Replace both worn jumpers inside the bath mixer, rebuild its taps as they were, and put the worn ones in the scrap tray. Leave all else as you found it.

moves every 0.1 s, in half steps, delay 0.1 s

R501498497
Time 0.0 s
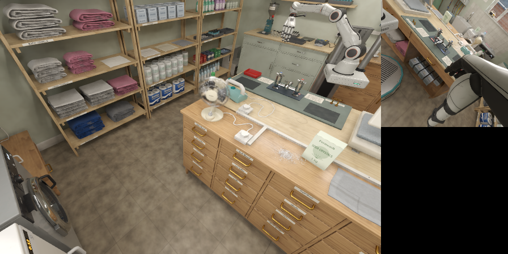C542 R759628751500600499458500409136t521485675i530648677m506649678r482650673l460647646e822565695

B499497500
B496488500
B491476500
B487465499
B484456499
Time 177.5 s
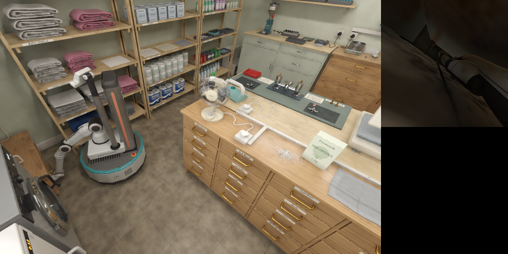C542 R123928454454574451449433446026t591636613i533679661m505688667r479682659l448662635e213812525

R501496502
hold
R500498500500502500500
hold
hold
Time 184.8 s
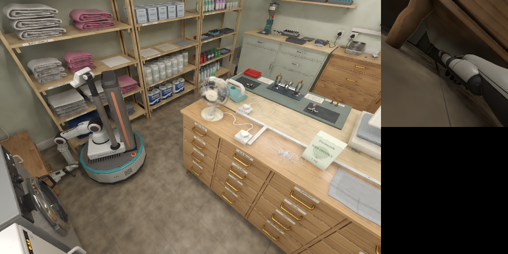C542 R148927483453574451449433447000t591636614i533614649m506619657r481612650l455598630e204799537

R511500511
R505498507m501498500
hold
hold
hold
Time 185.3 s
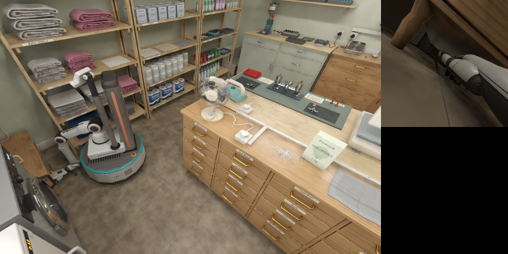C542 R150926485453574451449433447000t591636614i533614649m507619658r481612650l455598630e203798539

Rm500499501
hold
hold
hold
Rm499500500 B498499500
B497499500
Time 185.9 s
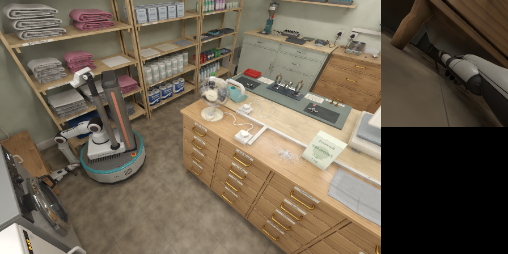C542 R150926485453574451449432447000t591636614i533614649m507619658r481612650l455598630e203798539

R500500500 B495498500
B494498500
B493497500
B492497500
Rm501498499 B491496500
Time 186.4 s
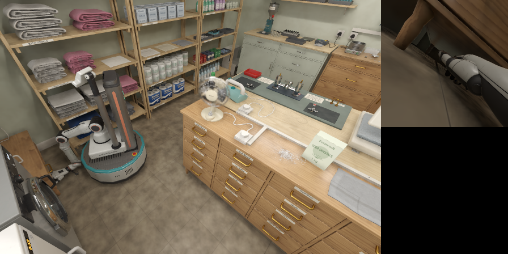C542 R153927487453574451449433447000t591636614i533614649m506620658r481612650l455598630e205798541

B491496500
B491496500
B491497500
B491497500
B491496500
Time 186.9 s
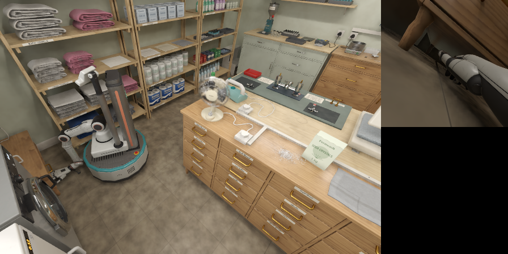C542 R156927491453574451449433447000t591636614i533614649m507620658r481612650l455598630e209798545

B492496500
B493497500
B494498500
B495498500
Rm499498500 B496499500
